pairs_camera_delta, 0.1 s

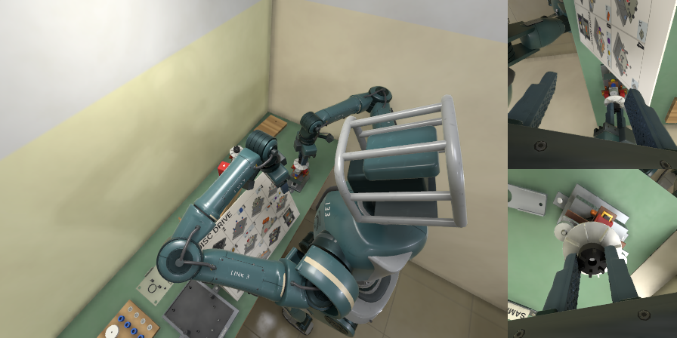R 205 -40 1024, 1 60 80, 19 79 -59, 27. L 71 36 754, 25 44 86, -57 -65 50, 72. Base. Camera 958, -1 -60 -80

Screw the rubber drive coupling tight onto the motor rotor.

R: position x=+0 y=+2 z=+2 rotation rx=+0.4 ry=+15.8 rz=+20.9 grip=-27 | L: position x=+0 y=+0 z=+0 | base forward=+0 left=+0 turn_left=+0.0
